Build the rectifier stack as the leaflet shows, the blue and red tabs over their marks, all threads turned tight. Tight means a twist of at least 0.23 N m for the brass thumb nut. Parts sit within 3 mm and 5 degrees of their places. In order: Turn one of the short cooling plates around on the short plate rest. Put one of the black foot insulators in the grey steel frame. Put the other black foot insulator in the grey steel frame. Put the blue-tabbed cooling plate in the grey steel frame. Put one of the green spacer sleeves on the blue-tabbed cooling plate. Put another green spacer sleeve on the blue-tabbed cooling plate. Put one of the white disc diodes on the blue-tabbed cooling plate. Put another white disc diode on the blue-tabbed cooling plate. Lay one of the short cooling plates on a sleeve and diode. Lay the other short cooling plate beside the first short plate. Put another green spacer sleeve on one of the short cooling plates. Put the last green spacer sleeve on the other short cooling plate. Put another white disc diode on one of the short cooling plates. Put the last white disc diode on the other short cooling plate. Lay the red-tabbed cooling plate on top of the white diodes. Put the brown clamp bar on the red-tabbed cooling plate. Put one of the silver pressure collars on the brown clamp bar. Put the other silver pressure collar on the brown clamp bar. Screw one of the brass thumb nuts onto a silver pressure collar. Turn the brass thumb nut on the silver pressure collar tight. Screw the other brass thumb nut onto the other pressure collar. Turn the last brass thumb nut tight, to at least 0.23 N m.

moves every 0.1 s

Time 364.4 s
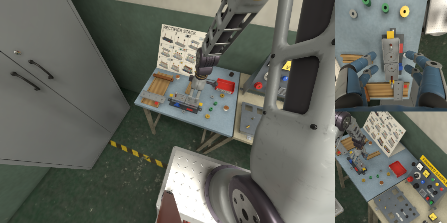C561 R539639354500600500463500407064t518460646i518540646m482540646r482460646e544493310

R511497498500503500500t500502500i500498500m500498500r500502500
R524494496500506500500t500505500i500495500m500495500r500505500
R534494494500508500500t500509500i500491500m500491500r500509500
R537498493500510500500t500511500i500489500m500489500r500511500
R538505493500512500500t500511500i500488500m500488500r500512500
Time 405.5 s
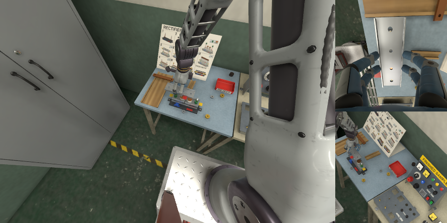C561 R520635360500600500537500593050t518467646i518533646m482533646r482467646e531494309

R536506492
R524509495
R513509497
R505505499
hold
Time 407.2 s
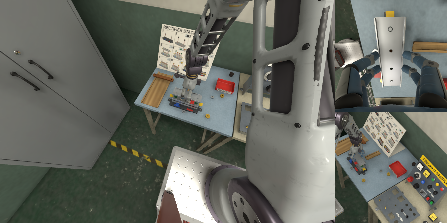C561 R529643358500600500537500593050t518467646i518533646m482533646r482467646e537497313

R500505500
R500505500
R500505500
R500505500
R500505500
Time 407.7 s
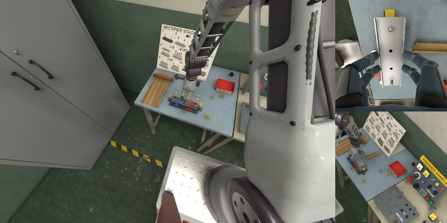C561 R529646358500600500537500593050t518467646i518533646m482533646r482467646e537499315

R500506500
R500506500
R500505500
R500504500
R500505500
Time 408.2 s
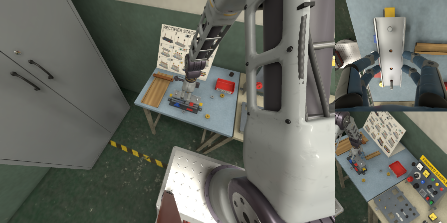C561 R529649358500600500537500593050t518467646i518533646m482533646r482467646e537501316

R500504500
R500500500
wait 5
Rt500522493i500470491m500470490r500531490
Rt500511498i500485497m500485497r500515497
Rt500499500i500499500m500500501r500500501
Ri500501500m500501500r500499500
Rt500499500
Rr500500499
R500500500t500499500i500501500m500501500r500499500
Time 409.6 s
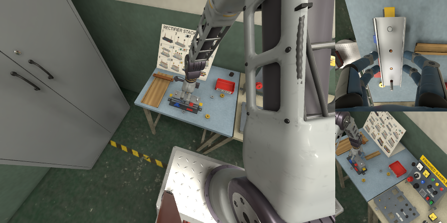C561 R529649358500600500537500593055t518465646i518535646m482535646r482465646e536502317

R500500500500499500500t500495500i500505500m500505500r500495500
R500498500t500493500i500506500m500507500r500494500
R500491500500500500500t500495500m500505500r500495500
R500482500500501500500t500498500r500498500
R500478500i500501500
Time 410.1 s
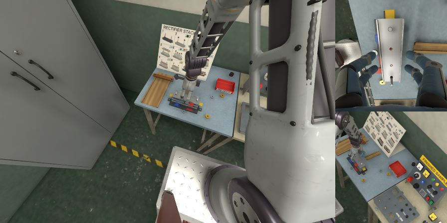C561 R529644358500600500537500593066t518459646i518541646m482541646r482459647e537499315

R500479500t500501500
R500487500
hold
hold
R493492511t500502500i500498500m500498500r500502500
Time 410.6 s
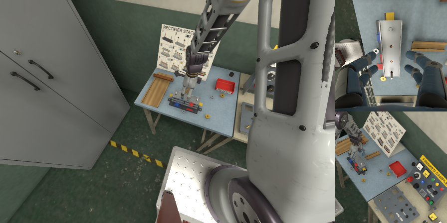C561 R529639358500600500537500593065t518460646i518541646m482541646r482459647e537495311

R485486523t500505500i500495500m500495500r500505500
R477490534t500508500i500491500m500491500r500509500
R473499540t500510500i500489500m500489500r500511500
R471505544t500511500i500488500m500488500r500512500
R471507544t500506499i500492499m500492499r500508499
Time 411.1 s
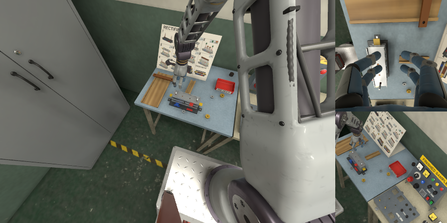C561 R516637378500600499537500593041t518472647i518528646m482528646r482472647e532502316

R471509544t500501500i500500501m500500501r500501500
R472509543t500501500i500500501m500499500r500501500
R472508543t500502500i500497500m500496500r500504500
R472509543t500511497i500483495m500483495r500517495
R471512543t500502500i500498500m500498500r500501500
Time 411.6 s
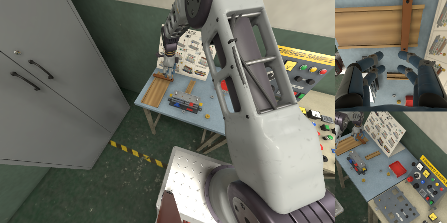C561 R501642401500600499537501593025t518478645i518520645m482519645r482481645e524521327

R472515541t500499501
R476520537
R481524531m500504501
R487525520
R493522510
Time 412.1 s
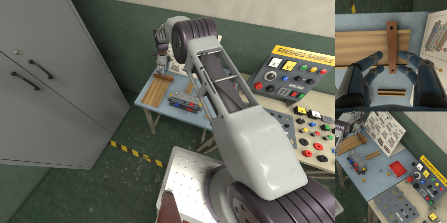C561 R490653416500600499537501593034t518475647i518525647m482525646r482475646e518550335

R497514504
hold
hold
hold
R501512500
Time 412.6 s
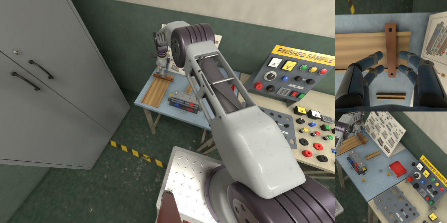C561 R490656417500600500537500593034t518475647i518525647m482525646r482475646e517554335

R501522500
R501524500500499500500
R500515500
R500508500
R500503500
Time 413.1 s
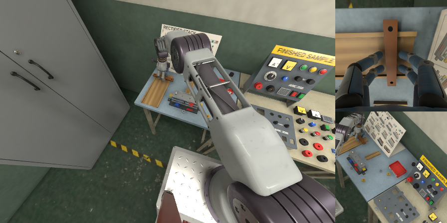C561 R490664417500600500536500593034t518475647i518525647m482525646r482475646e517560336

hold
hold
Rt500504500i500496500m500497500r500503500
Rt500507500i500493500m500493500r500506500
Rt500510500i500490500m500490500r500510500
Rt500505500i500495500m500495500r500504500
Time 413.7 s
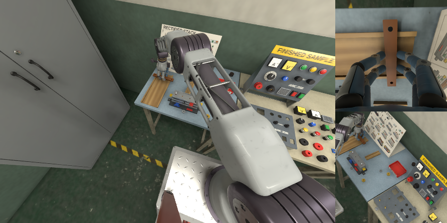C561 R490664417500600500536500593023t518481647i518520647m482520647r482480647e517561336

Rt500500499i500499500m500500499
R500501500t500508497i500489496m500490496r500509497
Rt500515494i500479491m500480492r500519492
Rt500520492i500472487m500473488r500526488
R500494499
R501483498
